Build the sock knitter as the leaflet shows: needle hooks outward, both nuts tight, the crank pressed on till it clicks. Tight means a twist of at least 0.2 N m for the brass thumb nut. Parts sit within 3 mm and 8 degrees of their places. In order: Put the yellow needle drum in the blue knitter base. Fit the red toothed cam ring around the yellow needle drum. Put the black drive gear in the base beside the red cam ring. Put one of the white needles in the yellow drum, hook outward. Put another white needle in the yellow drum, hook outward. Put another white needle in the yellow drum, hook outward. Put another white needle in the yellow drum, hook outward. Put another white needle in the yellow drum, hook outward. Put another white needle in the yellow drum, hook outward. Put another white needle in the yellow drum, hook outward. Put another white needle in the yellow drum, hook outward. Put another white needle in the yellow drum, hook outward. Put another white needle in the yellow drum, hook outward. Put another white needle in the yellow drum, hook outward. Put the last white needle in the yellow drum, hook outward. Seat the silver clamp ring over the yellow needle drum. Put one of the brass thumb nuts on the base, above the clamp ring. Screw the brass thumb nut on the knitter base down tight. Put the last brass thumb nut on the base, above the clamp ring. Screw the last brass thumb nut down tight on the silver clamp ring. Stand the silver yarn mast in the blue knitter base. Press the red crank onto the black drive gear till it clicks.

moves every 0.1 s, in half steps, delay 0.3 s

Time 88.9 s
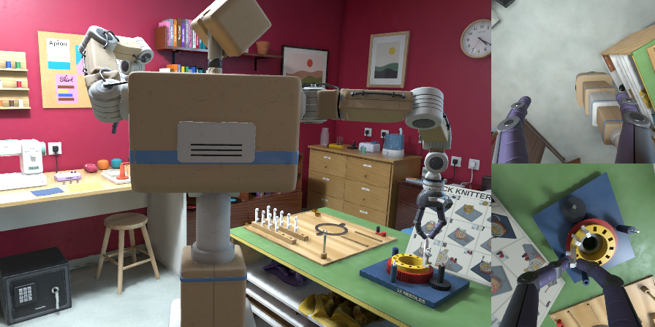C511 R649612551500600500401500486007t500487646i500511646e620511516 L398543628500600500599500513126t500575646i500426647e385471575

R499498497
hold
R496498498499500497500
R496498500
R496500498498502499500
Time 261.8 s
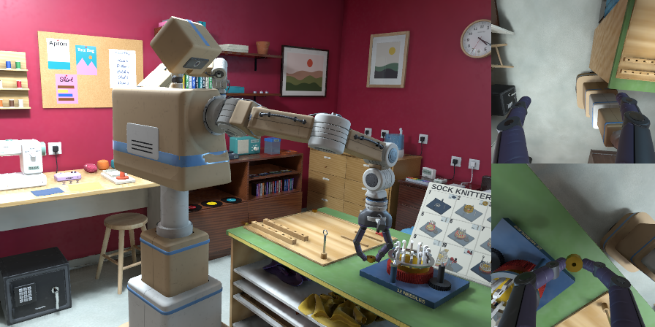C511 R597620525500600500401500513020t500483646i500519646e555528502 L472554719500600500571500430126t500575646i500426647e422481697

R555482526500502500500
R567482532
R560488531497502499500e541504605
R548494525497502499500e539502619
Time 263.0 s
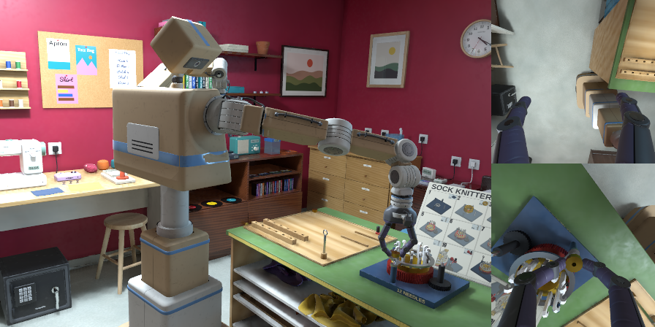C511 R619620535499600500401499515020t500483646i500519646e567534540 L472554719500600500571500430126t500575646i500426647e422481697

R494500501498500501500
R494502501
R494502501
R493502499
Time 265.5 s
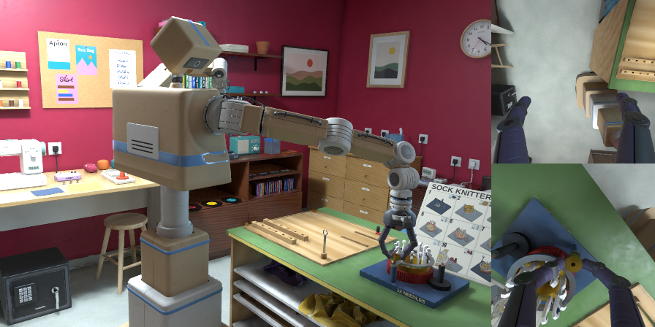C511 R619622535500600498401500515021t500481646i500519646e567534538 L472554719500600500571500430126t500575646i500426647e422481697

R493496499
hold
hold
hold
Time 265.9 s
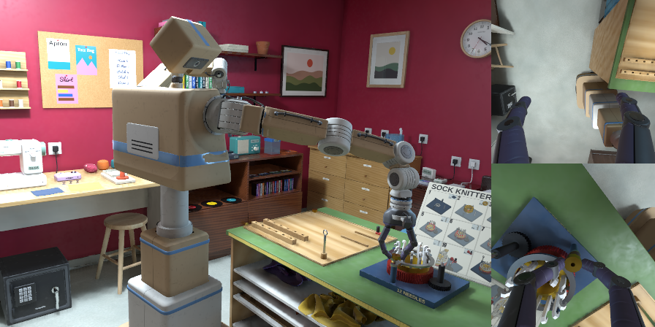C511 R619622535500600498401500515020t500482646i500518645e567534538 L472554719500600500571500430126t500575646i500426647e422481697

hold
R489498501
R488494504496500497500
R490490503496500496500
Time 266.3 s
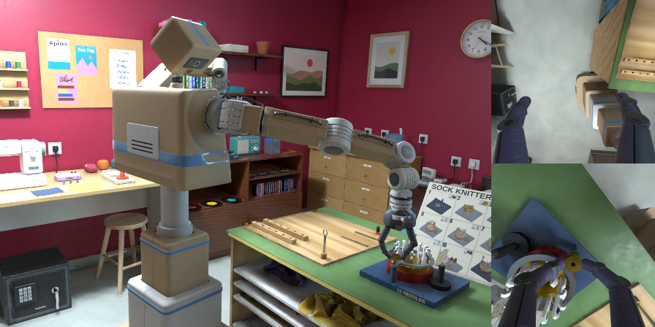C511 R619622535500600498401500515020t500482646i500519645e567534538 L472554719500600500571500430126t500575646i500426647e422481697

hold
R494496501
hold
R494500501
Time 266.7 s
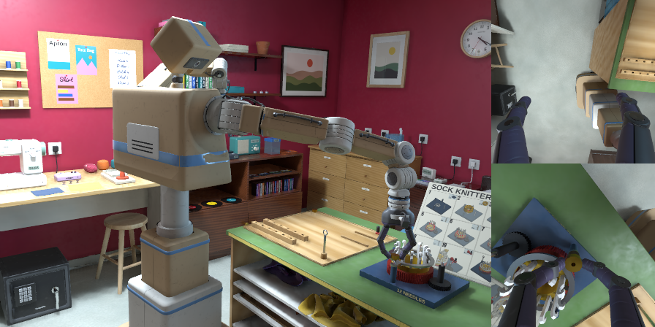C511 R618622535502600496401502515020t500482646i500519646e567532533 L472554719500600500571500430126t500575646i500426647e422481697

R494502501
R494502501
R493504499t500513495i500483494
R494504501
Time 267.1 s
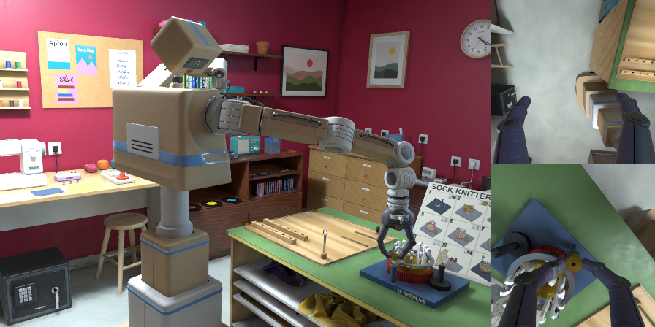C511 R618622535502600496401502515020t500482646i500519646e567532533 L472554719500600500571500430126t500575646i500426647e422481697

R494504501
R494504501
R494504501
R494494501t500514494i500481492
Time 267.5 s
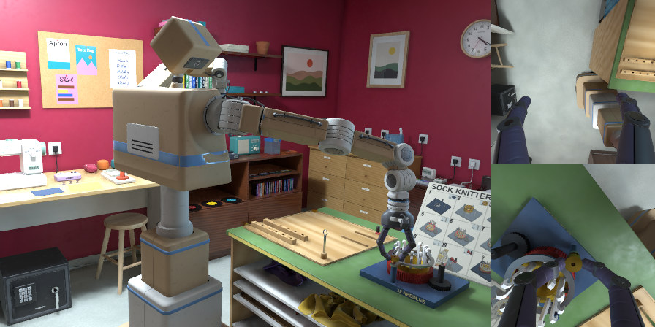C511 R619624535502600496401502515020t500482646i500519646e567534535 L472554719500600500571500430126t500575646i500426647e422481697

Rt500516493i500479491
hold
hold
Rt500515494
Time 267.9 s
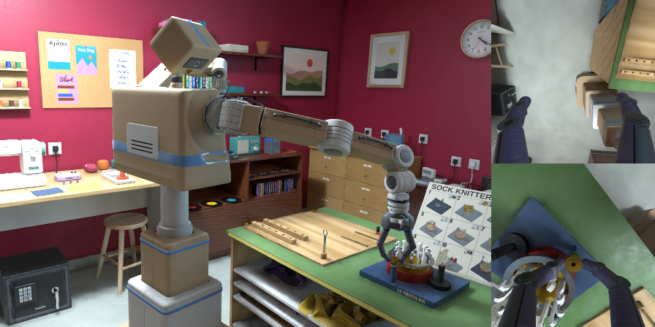C511 R619624535502600496401502515020t500482646i500519646e567534535 L472554719500600500571500430126t500575646i500426647e422481697

hold
R492496502500502500500t500516494i500478491
R492496502502532499500t500516493
R492496502503572496500
R492496502502596495500e501510511
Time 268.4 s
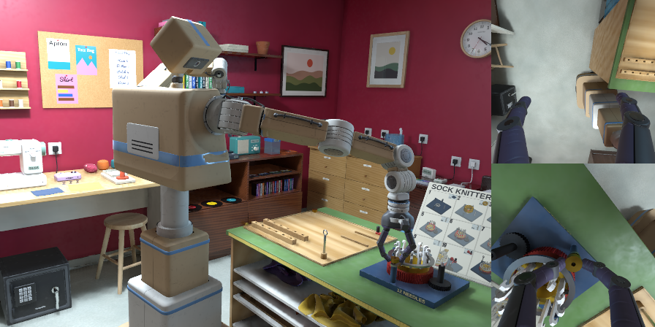C511 R619625535502600496401502515020t500482646i500519646e567534535 L472554719500600500571500430126t500575646i500426647e422481697

R492496502503602496500e499506512
R492496502503606496500e501502511
R492496502503606496500e500504509
R492496502503602496500e501502506
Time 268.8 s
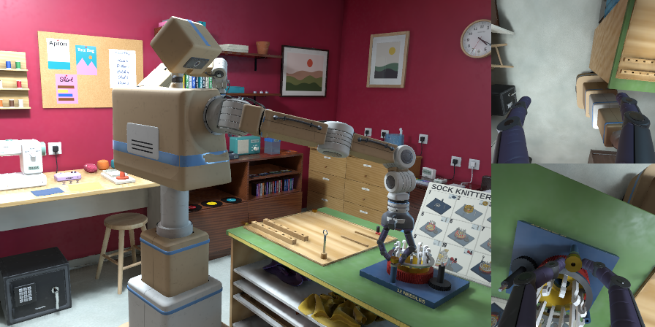C511 R619625535502600496430504571020t500482646i500518646e567535536 L472554719500600500571500430126t500575646i500426647e422481697

R492496502503602496500e500502504
R492496502501574497500e500500504
hold
R492496502500508500500
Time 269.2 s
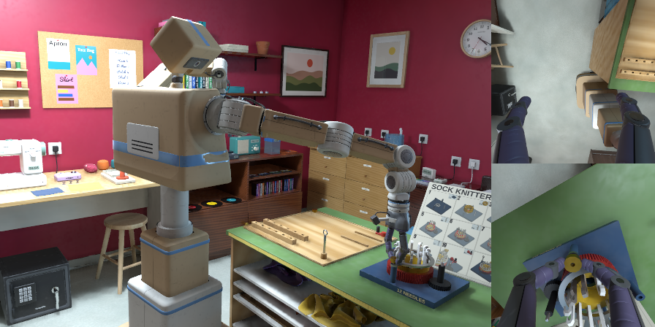C511 R619625535502600496501504600020t500482646i500518645e567535536 L472554719500600500571500430126t500575646i500426647e422481697

hold
hold
Rt500515494i500481493
Rt500507497i500491497
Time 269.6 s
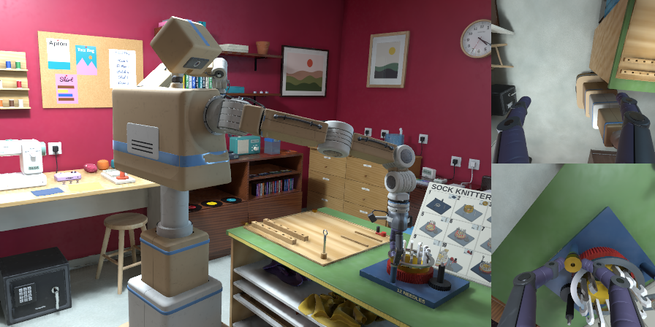C511 R619625535502600496515504599021t500481646i500518646e567535537 L472554719500600500571500430126t500575646i500426647e422481697

Rt500499500i500501500
Rt500498500i500503500
Rt500496500i500505500
hold
Ri500501500
Rt500499500i500501500
Rt500499500
R493494499i500501501
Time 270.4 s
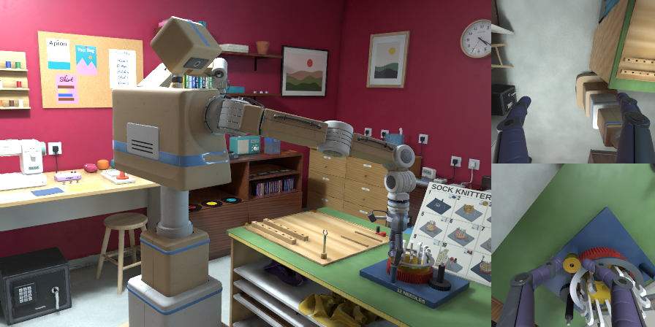C511 R618625535502600496515504599030t500476646i500522646e567535537 L472554719500600500571500430126t500575646i500426647e422481697

R493490499i500501501
R493480499504500500500i500501501
R493470499508500503500e501482493
R493472499e502484499
R493480499503500501500
hold
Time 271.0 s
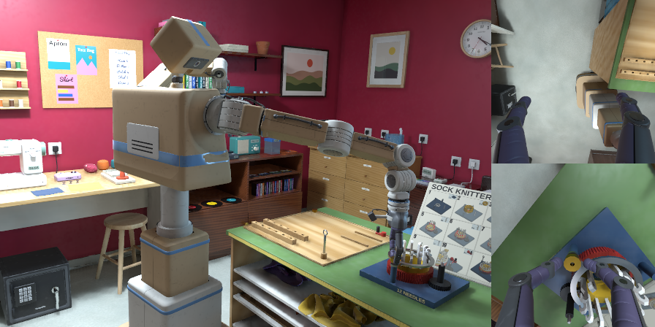C511 R618622535501600498515502599032t500475646i500524647e567533535 L472554719500600500571500430126t500575646i500426647e422481697

hold
hold
hold
R491496500
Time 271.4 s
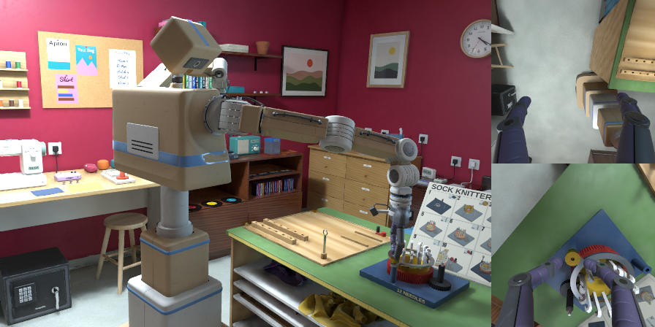C511 R618620535500600500515500599032t500475646i500524647e567531534 L472554719500600500571500430126t500575646i500426647e422481697

R488496499
hold
hold
hold
R494496501500452500500t500509500i500491500
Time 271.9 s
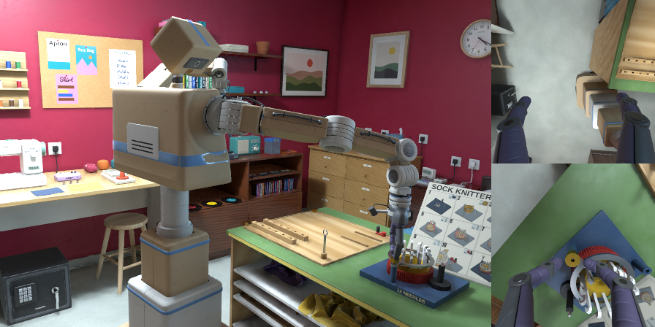C511 R618620535500600500515500599032t500475646i500524647e567531532 L472554719500600500571500430126t500575646i500426647e422481697

R496496500500404500500t500513500i500488500
R496494500500388500500t500513500i500488500
R496494500499386498500t500504499i500493498
R495496498499388498500t500503500i500496500
